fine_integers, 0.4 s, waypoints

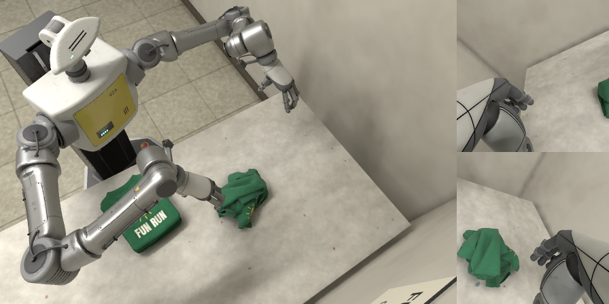R 575 -53 222, 0 0 -100, 91 42 0, 87, tips 10 0 134, 25 103 136, 6 104 135, -11 103 131. L 571 359 263, 0 0 -100, -100 0 0, 104, tips 9 10 133, 25 -112 135, 7 -113 135, -11 -113 131. Base. Camera 817 -301 1165, -25 39 -89, 81 58 3
57501,-5307,22237,16921,26456,-65,8675,1036,24,13376,2479,10259,13555,647,10378,13529,-1130,10337,13130,57080,35941,26257,22199,-22196,-7,10370,877,991,13309,2491,-11246,13485,652,-11257,13531,-1135,-11320,13130,0,0,0

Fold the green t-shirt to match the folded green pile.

58851,-2484,17685,13777,28187,-51,7424,1142,567,13385,2474,9554,13564,644,9596,13529,-1128,9647,13130,57096,35941,26245,22207,-22198,-15,10370,877,991,13309,2491,-11246,13485,652,-11257,13531,-1135,-11320,13130,-1,0,0
